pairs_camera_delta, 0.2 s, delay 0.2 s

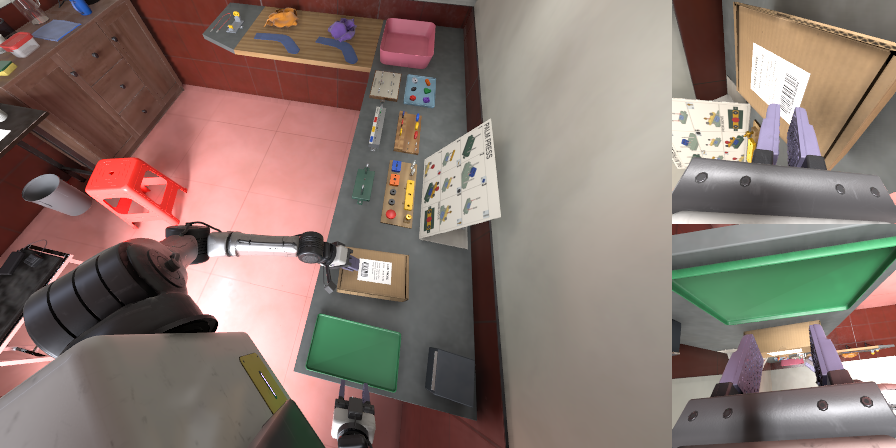R 47 447 600, 9 -22 97, -99 -13 6, 50. L 58 135 746, 76 38 53, -64 24 73, 12. Base. Camera 1630, 0 -43 -90

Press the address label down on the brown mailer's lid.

R: position x=+0 y=+0 z=+0 | L: position x=+18 y=+5 z=+5 rotation rx=+1.2 ry=-9.1 rz=+3.7 grip=-12 | base forward=+0 left=+0 turn_left=+0.0
